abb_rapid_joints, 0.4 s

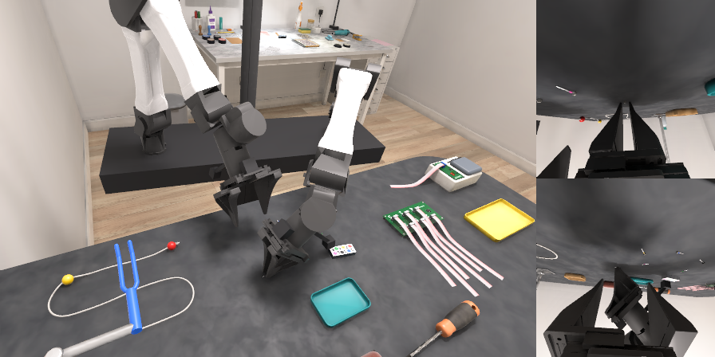R joints 36 4 137 -7 103 12, 388 -98 74, 70 23 -67, -32 95 0, 73. L joints 35 53 74 15 60 -32, 499 -80 13, 16 -71 -69, 97 23 -1, 12. Camera 815 -232 548, -72 28 -63, 29 95 9
T_ROB_R: MoveAbsJ [35.9,3.8,136.9,-7.0,102.9,11.9], vmax, fine, tool0;
T_ROB_R: g_MoveTo 72.9;
T_ROB_L: MoveAbsJ [34.6,53.0,73.8,15.3,60.4,-31.6], vmax, fine, tool0;
T_ROB_L: g_MoveTo 11.5;

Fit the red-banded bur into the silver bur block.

T_ROB_L: MoveAbsJ [34.5,53.0,73.9,15.0,60.4,-31.8], vmax, fine, tool0;
T_ROB_L: g_MoveTo 7.0;
